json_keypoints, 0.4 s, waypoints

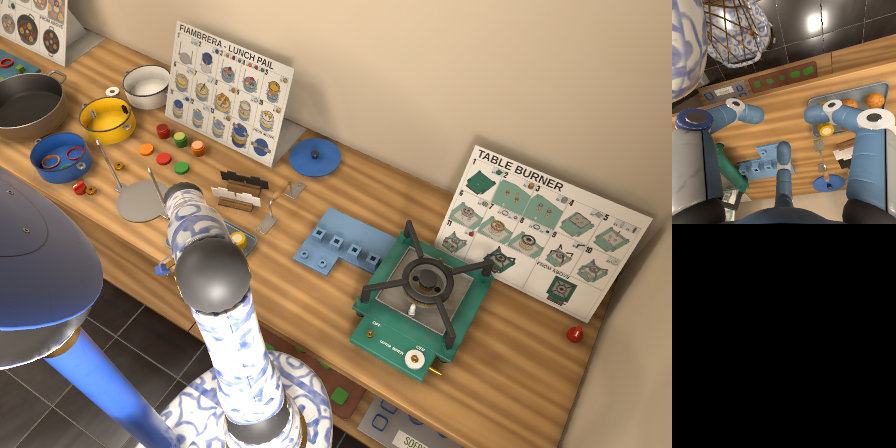R 257 294 1052, 0 0 -100, 69 72 0, 48, tips 0 -32 133, 28 16 133, -28 16 133. Base. Camera -105 -258 2079, 49 31 -81, 54 -84 1
{"arm": {"points": [257.3, 293.4, 1171.6, 233.8, 268.9, 1051.6, 280.8, 318.3, 1051.7], "thumb": [0.0, -32.0, 132.6], "index": [27.6, 16.2, 132.9], "middle": [-28.0, 16.0, 132.7]}, "base": [0.0, 0.0, 0.000]}

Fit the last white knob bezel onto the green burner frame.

{"arm": {"points": [257.3, 294.1, 1171.5, 233.7, 269.4, 1051.5, 280.9, 319.0, 1051.5], "thumb": [0.0, -32.2, 132.7], "index": [27.7, 16.4, 132.8], "middle": [-28.1, 15.8, 132.7]}, "base": [3.2, 56.1, 0.002]}
